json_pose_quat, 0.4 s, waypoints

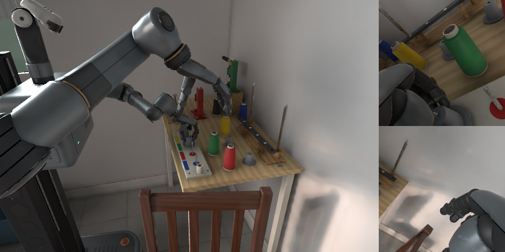R 515 -208 385, 0 1 -100, 100 0 0, 96, tips 17 -13 122, 29 106 123, 6 107 125, -18 107 121. L 524 187 58, -1 0 -100, -96 -29 1, 27, tips 17 -23 124, 25 -67 125, 6 -67 125, -14 -43 56. Base. Camera 411 -766 628, 11 88 -47, 99 -13 -2
{"right": {"position": [0.515, -0.208, 0.385], "rotation": [0.000, -0.707, -0.707, -0.003], "gripper": 0.096, "thumb": [0.017, -0.013, 0.122], "index": [0.029, 0.106, 0.123], "middle": [0.006, 0.107, 0.125], "ring": [-0.018, 0.107, 0.121]}, "left": {"position": [0.524, 0.187, 0.058], "rotation": [0.002, 0.803, -0.596, -0.002], "gripper": 0.027, "thumb": [0.017, -0.023, 0.124], "index": [0.025, -0.067, 0.125], "middle": [0.006, -0.067, 0.125], "ring": [-0.014, -0.043, 0.056]}, "base": [0.000, 0.000, 0.000]}

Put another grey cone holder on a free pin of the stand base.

{"right": {"position": [0.514, -0.208, 0.385]}, "left": {"position": [0.553, 0.186, 0.108], "rotation": [0.002, 0.781, -0.624, -0.001], "gripper": 0.048, "thumb": [0.017, -0.014, 0.124], "index": [0.026, -0.079, 0.125], "middle": [0.006, -0.080, 0.125], "ring": [-0.014, -0.042, 0.061]}}
